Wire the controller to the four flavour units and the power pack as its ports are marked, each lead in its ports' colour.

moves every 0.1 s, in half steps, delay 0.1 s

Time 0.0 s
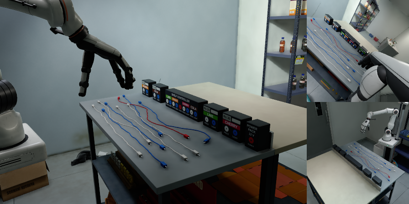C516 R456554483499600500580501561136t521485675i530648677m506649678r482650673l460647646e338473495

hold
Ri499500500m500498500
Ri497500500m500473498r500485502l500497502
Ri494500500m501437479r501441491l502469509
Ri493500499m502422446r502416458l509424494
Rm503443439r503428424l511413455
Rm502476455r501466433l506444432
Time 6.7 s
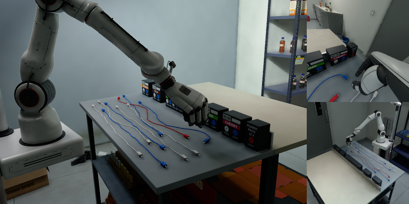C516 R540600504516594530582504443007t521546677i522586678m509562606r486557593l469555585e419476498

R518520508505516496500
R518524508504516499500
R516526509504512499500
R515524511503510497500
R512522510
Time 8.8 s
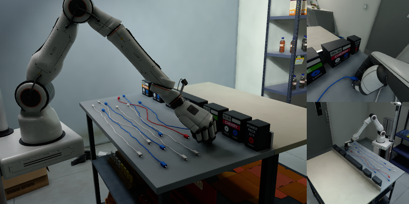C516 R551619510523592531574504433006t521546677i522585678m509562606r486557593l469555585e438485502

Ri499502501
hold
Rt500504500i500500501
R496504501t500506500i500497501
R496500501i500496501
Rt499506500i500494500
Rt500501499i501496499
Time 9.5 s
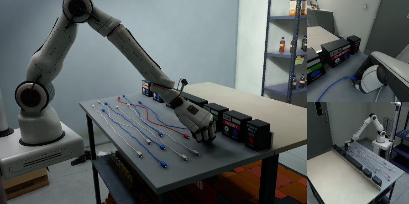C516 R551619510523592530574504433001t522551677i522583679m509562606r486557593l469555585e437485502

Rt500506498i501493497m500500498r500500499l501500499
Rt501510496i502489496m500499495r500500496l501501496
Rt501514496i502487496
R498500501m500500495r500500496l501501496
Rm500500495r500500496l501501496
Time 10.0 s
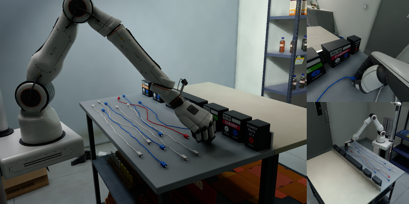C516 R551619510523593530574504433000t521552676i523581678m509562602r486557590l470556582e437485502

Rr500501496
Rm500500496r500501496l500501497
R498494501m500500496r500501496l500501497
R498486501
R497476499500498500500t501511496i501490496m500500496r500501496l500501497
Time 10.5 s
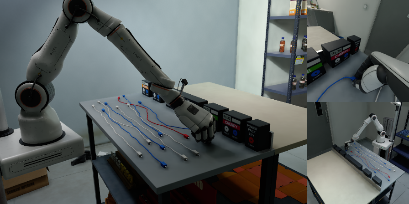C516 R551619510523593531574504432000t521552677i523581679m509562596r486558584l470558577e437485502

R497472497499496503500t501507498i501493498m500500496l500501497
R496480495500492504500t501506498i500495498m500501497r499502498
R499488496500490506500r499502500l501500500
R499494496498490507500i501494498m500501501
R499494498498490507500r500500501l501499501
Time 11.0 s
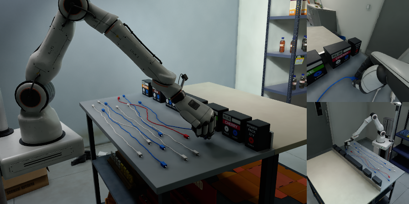C516 R550614510517593531577507437000t521551676i523581678m509563591r486560581l469559573e434483501

R499494498498490507500
R499494498498490507500
R499496498496490508500
R499496498497488510500
R499496498498486511500
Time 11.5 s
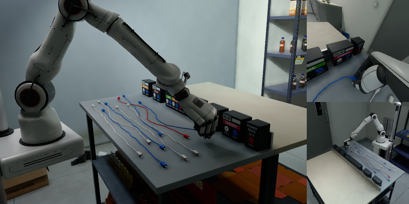C516 R550613509507595530582511444000t522551676i523581678m509563592r486560582l470558574e436484499

R501494497497482510500
R499494498495478510500
R499496496495474510500
R499496496496472508500
R498496494500470504500t501508498i501493498
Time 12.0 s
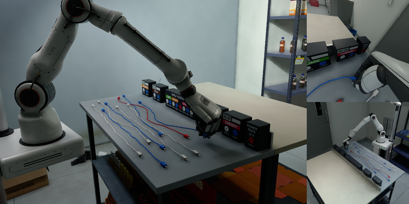C516 R550612509492596527590519461000t522551676i523581678m509563592r486560582l470558574e438486498

R496498495500470500500t501509498i501492498m500500499r500501499l500501499
R496502495501472497500t501510497i501490497m500500498
R494502496503472497500t502511497i502489496r499501498
R496502495504474494500t502512497i502487496m500500498r499501498l500500499
R496500495506476493500t502513496
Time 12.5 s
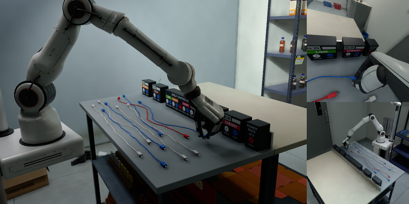C516 R549613507485596525597518487000t522552677i523581678m509564590r486560580l469559573e440487494

R495502498508476493500
R496502495508474493500
R496504495510472492500
R499504496510470492500
R499504496512466493500
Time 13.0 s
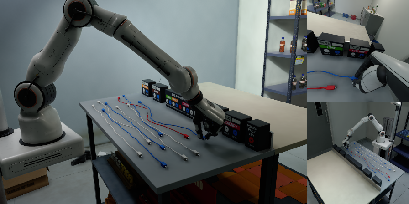C516 R549614507485595528599512512000t522552677i523581679m509564589r485561579l468559572e443490490

R497504497511464496500
R497504497511464496500
R497504499509466497500
R497506499506470500500
R497510499504478500500
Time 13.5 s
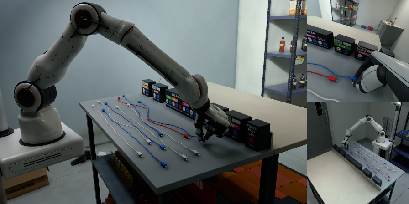C516 R549615507480593530589505544000t522552677i523581679m509564589r485561579l468559572e451497484

R497514499502486499500
R497516499502492499500
R497512499t501510497i502489496m500501499
R497506499t501507498i501493498
R496500501500502500500t501505498i501494498m500500501r500500501l501500501
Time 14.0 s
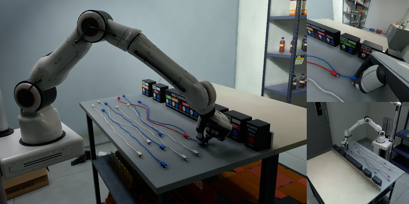C516 R549619506477593530584504553000t522552677i523581678m509564589r485561579l468559572e455501483

R496500501m500499502
Rm500499503r500500502l501499502
Rt500505499i500496499
Rt500502500i500499500m500500499r500500499l500500499
Rt500499500i500501500m500501498l500501499
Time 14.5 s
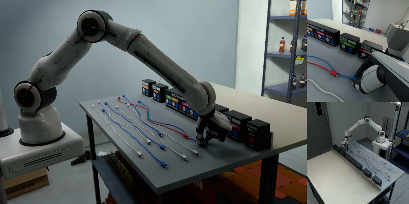C516 R549619506477592530585504553000t522550677i523581678m509563592r486560582l469558574e454501483

Ri500502500
Rt500498500i500503500
Rt500498500i499503500
Rt500496500i499505500
Ri499506501
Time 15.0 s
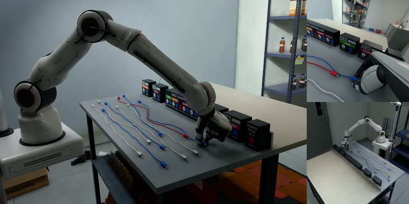C516 R548619506477593530585504553004t522548677i523582678m509564590r486560580l468559573e454501483

Rt500498500i499506501
Rt500501500i499506501
hold
hold
Ri499504501
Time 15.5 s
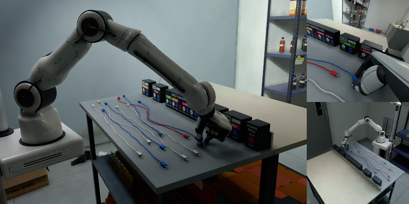C516 R548619506477593530585504553007t522546677i522586678m509564590r486560580l468559573e454501483

Ri499504501
R499498498
R502488495
R505478490
R508470486i500499500m500498504r500499502l501498503
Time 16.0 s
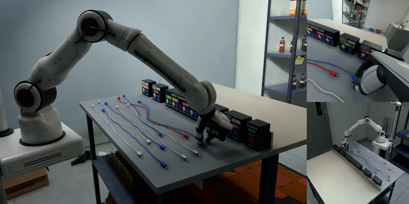C516 R549617505477593530585504553009t522547677i522590679m509564590r486560580l468559573e454501483

R505470485i500497499m500499506l500499504
R505470485m500498510r500498509l501497507
R506472487m500499505r500499506l501499505
R504482492m500500503l501500504
Rt499500500m499500503r500500503l501500502
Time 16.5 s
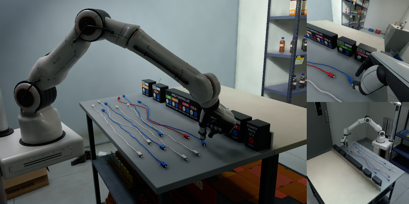C516 R551610501477593530585504553007t522547677i522587678m509562598r486558588l469557580e453500482

Rl501500502
Rr500500503l500500502
Rm500500503r500500503l500500502
Rm500500503
R496496501i501499500m499500503r500499502l501499501
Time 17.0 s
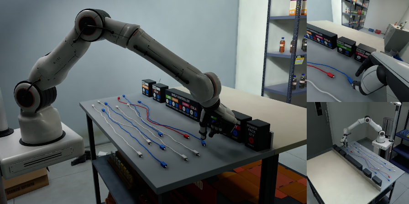C516 R551610501477593530585504553006t521547677i522587678m509561603r486558592l469556584e453500481

R494496502m499500503l501499501
Rr500499501
hold
hold
R495488498
R490478497
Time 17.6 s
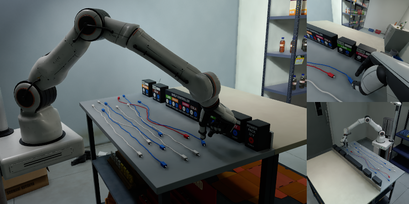C516 R551610502477593530585504553006t521547677i523587678m508561606r486557594l470555585e453500482

R485466493
R474458488
R463450482
R451446478
R443448472
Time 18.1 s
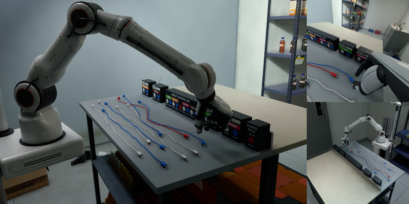C516 R546601499477593530585504553006t521547677i523587678m508561606r486557594l470555585e446493482

R439450469
R445458473499498503500
R454468479
R464478484m499501500
R474486488
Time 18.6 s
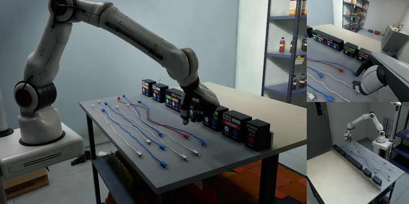C516 R531589492478593530585504553006t521547677i523586678m508561606r486557594l470555585e432483482

R485492495
Ri501500500m499500500
hold
hold
Ri501500500
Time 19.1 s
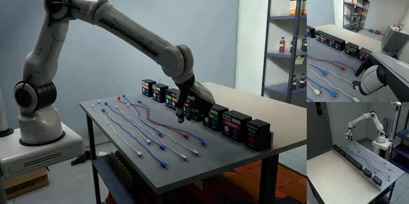C516 R528587490477593530585504553006t521547677i524586678m507562606r486557594l470555585e431483482

hold
B507501500
B517501500
B521501500
B514501500
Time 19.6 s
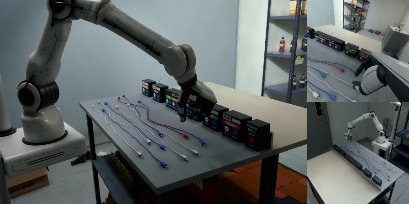C516 R533587494477593530585504553006t521547677i525586678m507562606r486557594l470555585e435483485

hold
hold
hold
hold
hold
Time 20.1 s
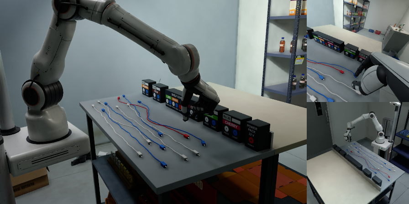C516 R533587495476593530585505553006t521547677i525586678m507562606r486557594l470555585e436483486

hold
hold
R504504511
R508510521500502500500m499500500
R508512522500508500500
R507510519500516500500
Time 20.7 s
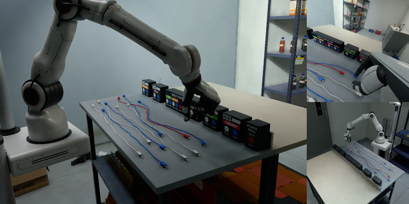C516 R535589498477592530585505552006t521547677i525586678m506562606r486557594l470555585e437483487

R504506516500526500500
R502504510498532501500
R501502508498538501500
R502504510499542503500
R500504511499544503500i500501500m499500500
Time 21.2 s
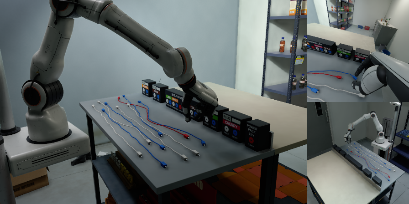C516 R537591501484592535596507526006t521546677i525586678m506562606r486557594l470555585e430479491

R502504510499544503500
R502502510500544504500i501501500
R501504508500544504500
R499504509498540505500m499499500
R499504509500536504500
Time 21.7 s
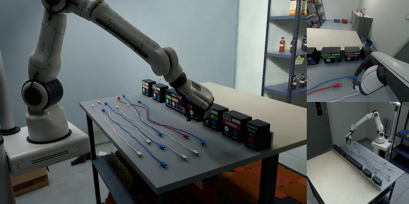C516 R538593504495592540598512484006t521546677i527586678m505562606r486557594l470555585e422475496

R501502508499532503500i500501500
R500502506499528503500m499500499
R500502504501526502500i501501500m498500499
R500500504501524502500
R500500504501522502500
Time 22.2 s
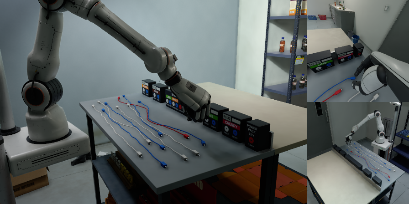C516 R539594505504591540589515457006t521546677i528585678m504562606r486557594l470555585e419474499

R500502504501522502500i501502501
R500502504501522504500m498500500
R500502504501522504500
R500502504501522502500i501501500
R498502505501522502500
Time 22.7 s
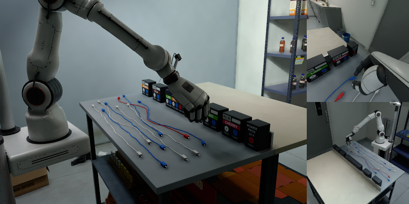C516 R540595506510591540578518440006t521546677i529586678m502562606r486557594l470555585e418474501

R498502505501524502500
R500502506501528502500i500501500
R500504506503532501500
R500502506503532501500
R500502504500520500500
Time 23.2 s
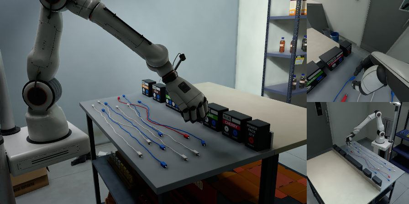C516 R540595508518591538562519424006t521546677i530585678m502562606r486557594l470555585e419474502

hold
hold
hold
R499500503501518502500
R498502507503538501500
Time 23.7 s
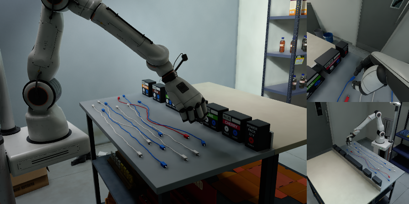C516 R540596508522591535553519418006t521547677i530585678m502562606r486557594l470555585e420475504

R500504513502544499500
R502506512500544500500
R502506510498544501500
R500506511500544500500
R500506511500544500500
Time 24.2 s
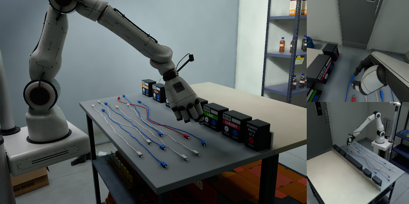C516 R542597510534591524515519403006t521547677i530585678m502562606r486557594l470555585e426477509

R502506510498544501500
R503506514496542501500
R502508512496542501500
R502508512497544503500
R504508511497544503500
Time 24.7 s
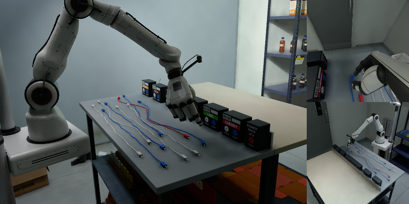C516 R543599512541591505474517405006t521547677i530585678m502562606r486557594l470555585e438484516

R504508511496542501500
R503508509496542501500
R506506511497542503500
R506508511497542503500
R505510509497542503500
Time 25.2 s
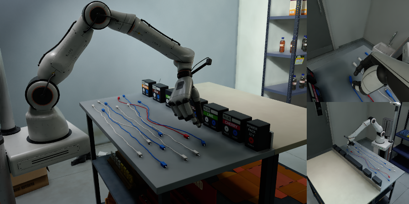C516 R544601514536592485437512423006t521546677i530585678m502562606r486557594l470555585e452495522

R507510506498542505500
R508510505500544504500
R508510505499544503500
R508510505499542503500
R508512504500540504500
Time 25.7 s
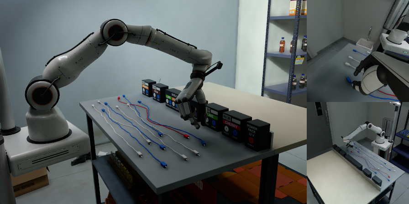C516 R545604516523592469411507455006t521547677i530585678m502562606r486557594l470555585e466513525

R509512501500538504500
R508512499499534503500
R506514498500528500500
R505516496502522499500
R504518494502512499500
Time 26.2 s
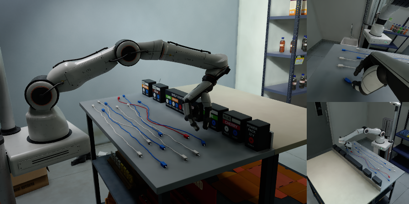C516 R547608516509593463401504486006t521547677i530585678m502562606r486557594l470555585e475531523

R505520490
R502512493
hold
hold
hold
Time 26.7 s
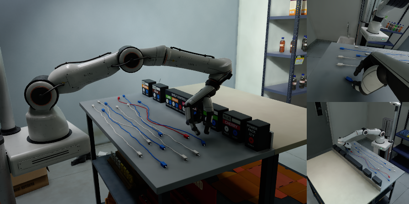C516 R548611515508593463401504489006t521546677i530585678m502562606r486557594l470555585e476533522

R499498498
hold
Ri506497500m500499499
Ri505497500m502499499
Ri503496500m503499500
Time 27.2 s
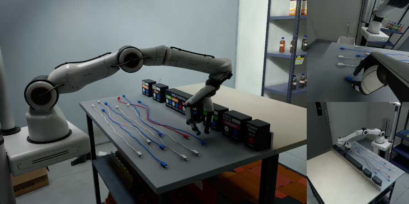C516 R548611515508593464401504489005t521546677i535583678m502562606r486557594l470555585e476533522

Ri501496499m503500500
Ri500495499m502500500
Ri500495498m502500500
Ri499495499
Ri499495499
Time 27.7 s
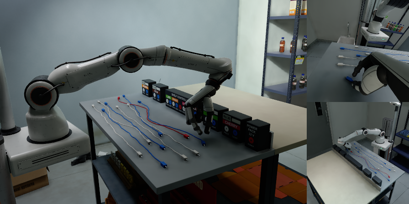C516 R548611515508593463401505489001t521547677i535577676m506562606r486557594l470555585e476533522

Ri499496499m501500500
Ri498495498
Rm501500500
hold
Ri499499500m501500500
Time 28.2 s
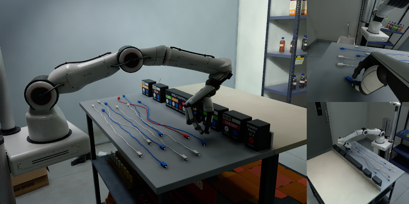C516 R548611515508593464401505489000t521547677i533570674m508562606r486557594l470555585e476533522

Ri493512503
Ri491517504
hold
hold
hold
Ri498500500
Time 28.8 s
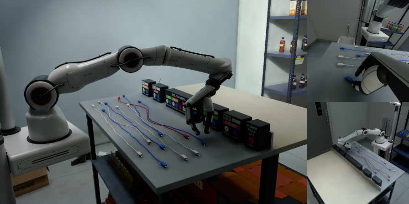C516 R548611515508593464401505489006t521547677i523587678m509562606r486557594l470555585e476533522

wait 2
R497504491
R497510482
R500516477500498500500
R500522477
R497526482
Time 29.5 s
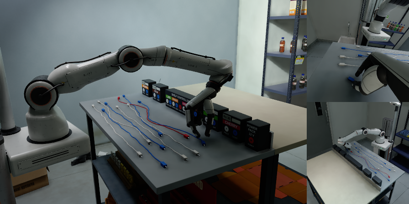C516 R548614511508593463401504488006t521546677i522587678m509562606r486557594l470555585e477533520

R498524488
R498518494
R497512497
hold
hold
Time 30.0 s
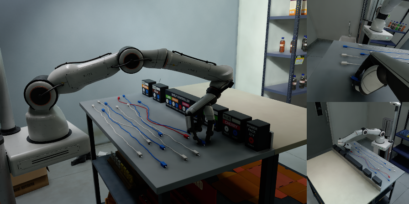C516 R548618509508593463401504488006t521546677i523585678m509562606r486557594l470555585e477534520

hold
R501504497t500506500i500497501
R501502497
R499502498i500495500
Ri500492500
Rt501504499i501493498m500500499
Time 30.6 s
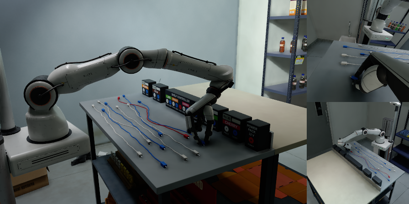C516 R548618509508593463401504488000t521551677i522583679m509562606r486557594l470555585e477534520

Rt501510497i501490496m500500496r500501496l501501497
Rt502515495i503488494m500499495r500500496l501501496
Ri502488495m500500495r500500496
R500500500t501513496m500500495r500500496l501501496
R500490500t501512496m500500496r500500496
